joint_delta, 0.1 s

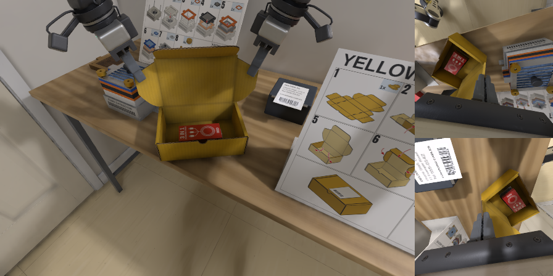R joints 110 31 -108 74 -63 73 -25, 558 -131 174, 12 27 -95, -90 45 2, 2. L joints 111 35 -107 81 -66 72 -17, 542 139 175, 13 -27 -95, 86 51 -2, 2. Torso joints 335. Base. Head -2 47. Camera 120 -3 407, 68 -3 -73, -4 -100 0

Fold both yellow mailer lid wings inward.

R546514458600452440746499 L551503452594446447763499 B500500500
